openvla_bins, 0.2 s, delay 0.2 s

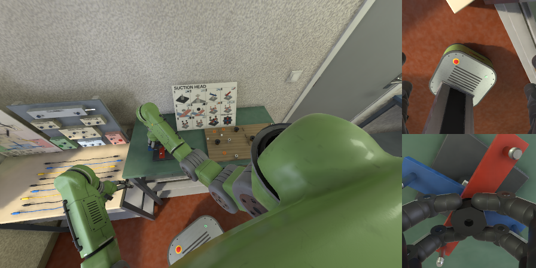R -232 62 787, 0 62 79, -75 52 -41, 8, tips 18 -14 130, 18 10 129, -18 10 129, -18 -9 129. L -387 299 612, 0 62 78, 44 -70 56, 126, tips 18 74 147, 18 -74 147, -18 -74 147, -18 74 147. Base. Head -35 52. Camera 736, 0 -62 -79

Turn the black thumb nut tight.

128 128 128 128 179 194 0 128 128 128 128 128 128 128 128 128 128 128 128 128 128 128 128 128 128 255 128 128 128 128 128 128 128 128 128 128 128 128 128 128 128 128 128
